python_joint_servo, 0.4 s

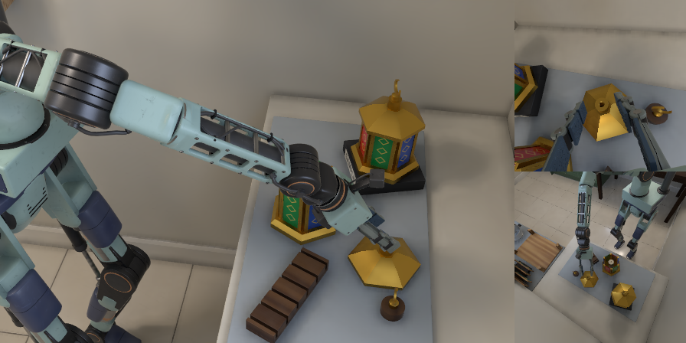R joints 26 66 46 83 -37 16 -21, 734 142 120, 47 43 -77, 68 -74 0, 52. Torso joints 400. Base. Camera 836 -681 1073, -28 65 -71, 92 40 0
arm.servo_j([0.454, 1.153, 0.802, 1.451, -0.654, 0.276, -0.374])
arm.gripper.move(0.052)
torso.move(0.400)
base.move(0.000, 0.000, 0.000)

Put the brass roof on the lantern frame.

arm.servo_j([0.443, 1.157, 0.790, 1.450, -0.653, 0.263, -0.367])
